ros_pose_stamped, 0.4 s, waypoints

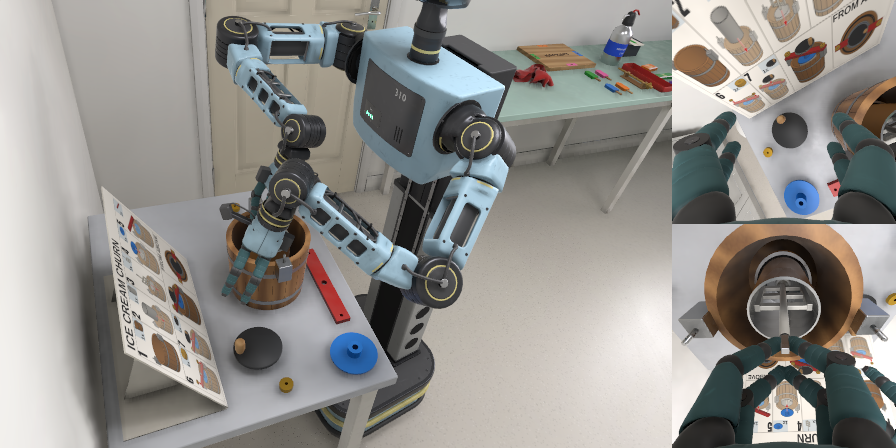R 414 -4 215, 36 -5 -93, 17 99 2, 1, tips 18 -7 130, 19 10 131, -19 5 130, -19 -4 131. L 523 140 228, 36 -8 -93, -62 -77 -17, 100, tips 19 58 131, 19 -58 131, -19 -58 131, -19 59 131. Base. Camera 797 737 952, -47 -59 -66, -84 53 12
right_pose: {position: {x: 0.4137, y: -0.0044, z: 0.2155}, orientation: {x: 0.086, y: 0.979, z: -0.007, w: 0.184}}
right_gripper: {position: 0.0008}
right_thumb: {thumb_x: 0.0183, thumb_y: -0.0074, thumb_z: 0.1302}
right_index: {index_x: 0.0186, index_y: 0.0096, index_z: 0.1308}
right_middle: {middle_x: -0.0186, middle_y: 0.0052, middle_z: 0.1303}
right_ring: {ring_x: -0.0186, ring_y: -0.0039, ring_z: 0.1308}
left_pose: {position: {x: 0.5232, y: 0.1395, z: 0.2283}, orientation: {x: -0.921, y: 0.340, z: -0.186, w: 0.025}}
left_gripper: {position: 0.1003}
left_thumb: {thumb_x: 0.0187, thumb_y: 0.0584, thumb_z: 0.1309}
left_index: {index_x: 0.0186, index_y: -0.0581, index_z: 0.1314}
left_middle: {middle_x: -0.0186, middle_y: -0.0581, middle_z: 0.1311}
left_ring: {ring_x: -0.0186, ring_y: 0.0585, ring_z: 0.1315}
base: {forward: 0.0000, left: 0.0000, turn_left: 0.000}

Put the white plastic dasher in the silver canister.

right_pose: {position: {x: 0.4136, y: -0.0046, z: 0.2156}, orientation: {x: 0.086, y: 0.979, z: -0.008, w: 0.184}}
right_gripper: {position: 0.0000}
right_thumb: {thumb_x: 0.0183, thumb_y: -0.0085, thumb_z: 0.1302}
right_index: {index_x: 0.0186, index_y: 0.0106, index_z: 0.1308}
right_middle: {middle_x: -0.0186, middle_y: 0.0063, middle_z: 0.1303}
right_ring: {ring_x: -0.0186, ring_y: -0.0050, ring_z: 0.1309}
left_pose: {position: {x: 0.5009, y: 0.1546, z: 0.2172}, orientation: {x: -0.923, y: 0.340, z: -0.180, w: 0.019}}
left_gripper: {position: 0.0765}
left_thumb: {thumb_x: 0.0187, thumb_y: 0.0454, thumb_z: 0.1310}
left_index: {index_x: 0.0186, index_y: -0.0471, index_z: 0.1314}
left_middle: {middle_x: -0.0186, middle_y: -0.0461, middle_z: 0.1311}
left_ring: {ring_x: -0.0186, ring_y: 0.0475, ring_z: 0.1315}
base: {forward: 0.0002, left: 0.0002, turn_left: 0.001}
